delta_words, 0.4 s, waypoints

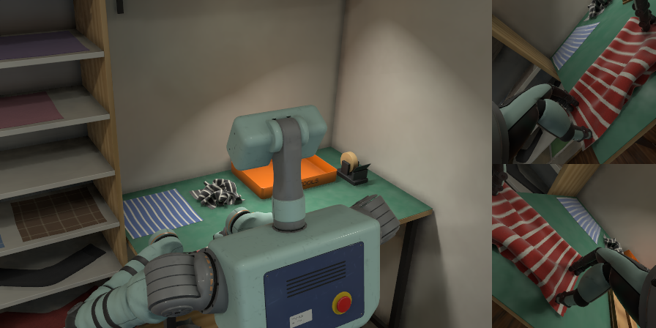R -52 998 1385, -1 100 2, -48 -2 88, 46, tips 13 9 105, 18 66 109, 3 68 107. L -224 998 1281, -1 100 2, 48 2 -88, 45, tips 13 -10 105, 19 -68 107, 3 -68 106. Base. Camera 1013, 1 44 90, 100 -2 0

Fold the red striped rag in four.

R down 1 away 1 tipaway 0 open 25t500489499i500513497m501512499 L down 1 open 28t501512498i499490498m501481496 B500500500
